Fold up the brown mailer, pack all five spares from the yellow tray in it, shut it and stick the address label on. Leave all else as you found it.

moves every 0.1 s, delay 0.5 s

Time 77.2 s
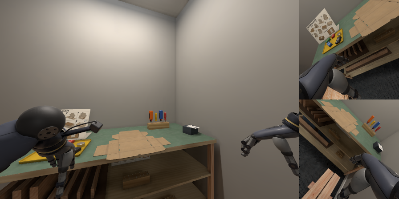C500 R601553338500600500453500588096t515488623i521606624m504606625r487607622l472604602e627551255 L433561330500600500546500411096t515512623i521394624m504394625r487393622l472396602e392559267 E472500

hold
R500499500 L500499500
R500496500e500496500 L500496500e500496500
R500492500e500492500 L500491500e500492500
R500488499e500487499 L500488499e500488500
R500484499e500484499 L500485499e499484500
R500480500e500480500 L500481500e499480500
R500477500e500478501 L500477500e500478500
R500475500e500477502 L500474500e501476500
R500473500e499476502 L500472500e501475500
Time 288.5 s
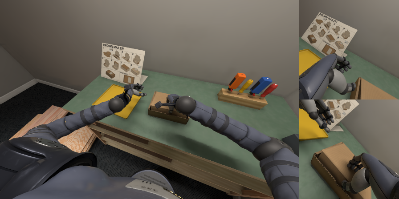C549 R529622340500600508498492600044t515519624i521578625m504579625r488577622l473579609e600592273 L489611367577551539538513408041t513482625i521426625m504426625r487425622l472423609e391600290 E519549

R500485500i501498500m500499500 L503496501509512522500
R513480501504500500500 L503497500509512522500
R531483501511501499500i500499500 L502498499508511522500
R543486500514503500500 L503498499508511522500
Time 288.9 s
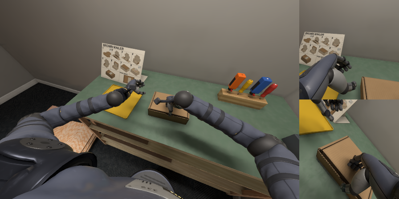C549 R529626339500600494498506600055t515512624i521584625m504582625r488582622l473584609e597592275 L489608367562570535514534407040t515480624i521426625m504426625r487425622l472423609e388590297 E519549

R545486500515503500500 L505498499509511521500
R545486501515503500500e533494466 L503499499507508515500
R543487501515503499500
R542487501514503499500 L499500500500501501500
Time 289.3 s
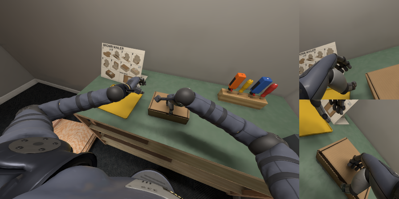C549 R531621338500600495498505600055t515512624i521582625m504582625r488582622l473584609e599590275 L490607367543583536484546412040t515480624i521426625m504426625r487425622l472423609e389584302 E519549

R543486501514502500500
R544487501515502500500
R544488500515503500500
R530491500510502500500e512493473
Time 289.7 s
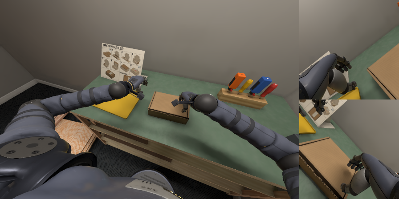C549 R549615340501598517502483598054t515512624i521582625m504582625r488582622l473584609e613588262 L490606367523588541458547422040t515480624i521426625m504426625r487425622l472423609e390582306 E519549

R512496500504501500500
hold
hold
hold
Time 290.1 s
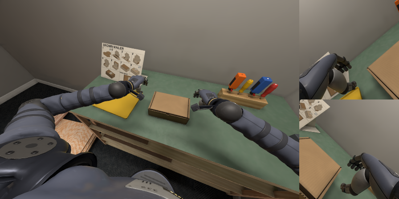C549 R569608341503592538506462592054t515512624i521582625m504582625r488582622l473584609e624586245 L490606367523588541457547423040t515480624i521426625m504426625r487425622l472423609e390581306 E519549

hold
hold
R499499499 L500499499
hold
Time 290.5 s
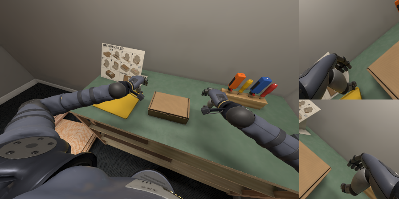C549 R577606341504588547507453588054t515512624i521582625m504581625r488582622l473584609e627585237 L490606367523588541457547423040t515480624i521426625m504426625r487425622l472423609e390582306 E519549

hold
hold
hold
Re497509498
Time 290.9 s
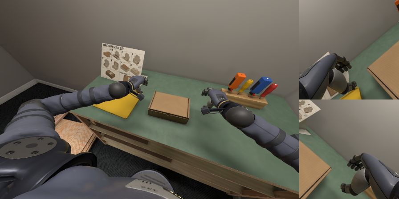C549 R576606341504588546507453588054t515512624i521582625m504582625r488582622l473584609e627585238 L490606367523588541457547423040t515480624i521426625m504426625r487425622l472423609e390582306 E519549

Re491522496
Re486530495
Re483533495
Re480534496
Re477534497
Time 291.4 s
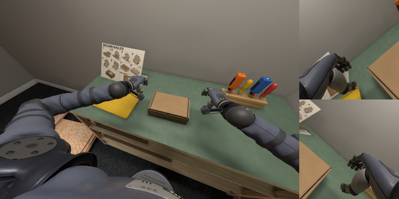C549 R576606341504588546507453588054t515512624i521582625m504581625r488582622l473584609e627585237 L490606367523588541457547423040t515480624i521426625m504426625r487425622l472423609e390582306 E519549

Re473534498
Re470533499
Re466532500
R500500500501500499500e463531501
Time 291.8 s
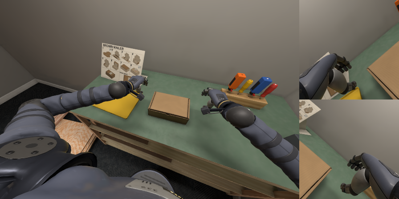C549 R576606341503589546507454588054t515512624i521582625m504582625r488582622l473584609e622596236 L490606367523588541457547423040t515480624i521426625m504426625r487425622l472423609e390581306 E519549

Re460529503
Re457527505
Re456522507
Re470513505
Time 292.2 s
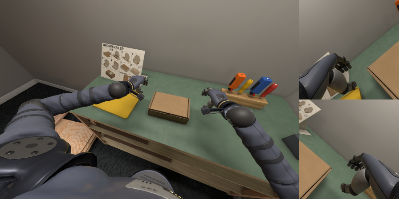C549 R576606341503589546507454588054t515512624i521582625m504581625r488582622l473584609e611610235 L490606367523588541457547423040t515480624i521426625m504426625r487425622l472423609e390581306 E519549

hold
hold
R503500497t500501500i500499500r500499500
R518499486501501500500t500510500i500491500m500491500r500491500l500491500
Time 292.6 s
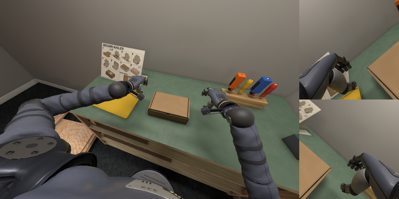C549 R576606341504588547507453588054t515512624i521582625m504582625r488582622l473584609e593623236 L490606367523588541457547423040t515480624i521426625m504426625r487425622l472423609e390581306 E519549

R535498475501501501500t500512500i500488500m500488500r500488500l500488500
R543498469502501501500t500501500i500499500m500501500r500495500l500495500
R544499467502502500500t500506500i500498500m500500499r500496500l500496500
R544499468502503500500t500502500i500496500m500496500
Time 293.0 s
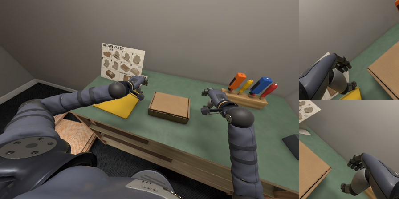C549 R576606341504588547507453588054t515512624i521582625m504581625r488582622l473584609e586627237 L490606367523588541457547423040t515480624i521426625m504426625r487425622l472423609e390581306 E519549

R543498469502503500500i500495500m500496500r500497500e513491459
R542499469502502500500t500501500i500497500m500496501e510490459
R542499468502503499500t500504500i500498500m500501500 L500500500
R544499468502503499500t500511498i500495499m500498499
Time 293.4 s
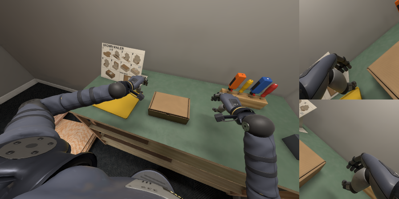C549 R589606332504587548509451587037t515521624i521573625m504573625r488572622l473574609e593625225 L490606367523588541457547423040t515480624i521426625m504426625r487425622l472423609e390581306 E519549

R544499468503503499500t500502500i500498500m500498500
R543499469503504499500t499497500i500501500
R542500469502504499500e497492473
R542499469502504499500
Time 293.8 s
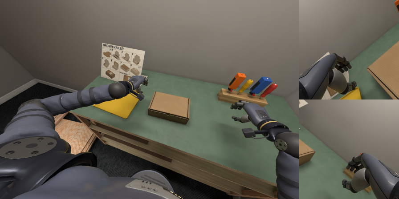C549 R608605318506586551512449585033t516523624i521570625m504571625r488570622l473572609e600621207 L490606367523588541457547423040t515480624i521426625m504426625r487425622l472423609e390581306 E519549

R543499469503505499500
R543499468503506498500
R542500468503506498500
R542499469503506498500
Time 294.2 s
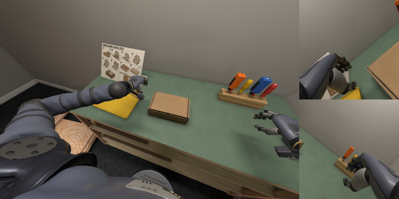C549 R627604304510583554515445582026t515528624i521567625m504569625r488570622l473572609e601616191 L490606367523588541457547423040t515480624i521426625m504426625r487425622l472423609e390582306 E519549

R543499469504506498500
R543499469504505498500
R542500468504505498500
R542499468504506498500
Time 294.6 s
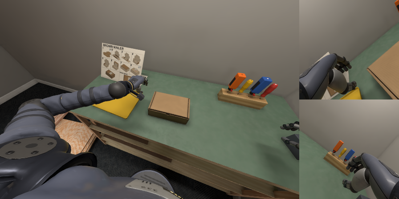C549 R646604290515581557520441578029t515525624i521569625m504569625r488570622l473572609e600612181 L490606367523588541457547423040t515480624i521426625m504426625r487425622l472423609e390581306 E519549

R543499468505507498500
R543499469506506498500
R542500469506506497500
R542500469507507497500
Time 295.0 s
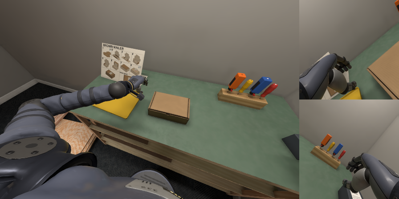C549 R665603277522577560524436573029t515525624i521569625m504569625r488570622l473572609e598611178 L490606367523588541457547423040t515480624i521426625m504426625r487425622l472423609e390581306 E519549

R540500471507507498500
R525499482
R508500494
hold
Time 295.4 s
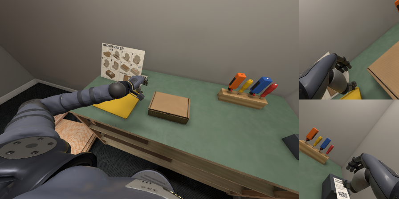C549 R684603263529571564529430565029t515525624i521569625m504569625r488570622l473572609e600612181 L490606367523588541457547423040t515480624i521426625m504426625r487425622l472423609e390581306 E519549

hold
hold
R500500500
R500511501503501498500
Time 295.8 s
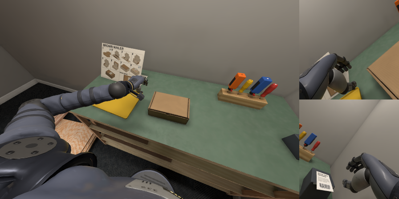C549 R699602252536564567531424556029t515525624i521569625m504569625r488570622l473572609e603612186 L490606367523588541457547423040t515480624i521426625m504426625r487425622l472423609e390581306 E519549

R501530502507501496500
R501544506511501494500
R502548510514501492500
R502546514515501491500
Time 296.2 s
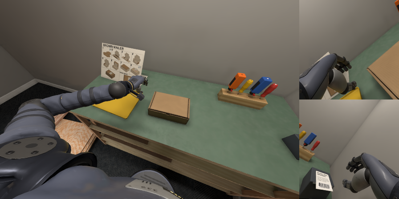C549 R699602251537565567531424557029t515525624i521569625m504569625r488570622l473572609e604612186 L490606367523588541457547423040t515480624i521426625m504426625r487425622l472423609e390581306 E519549

R502540518516500490500
R502528521513500492500
R502513523
R502504520501500499500
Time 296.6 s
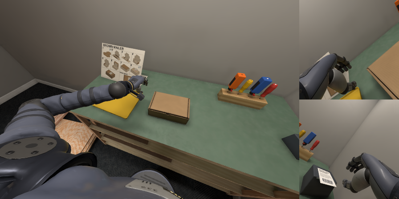C549 R700613253541556572528417548029t515525624i521569625m504569625r488570622l473572609e600619195 L490606367523588541457547423040t515480624i521426625m504426625r487425622l472423609e390582306 E519549

R502501516
R501500510
R501500505
R500500501
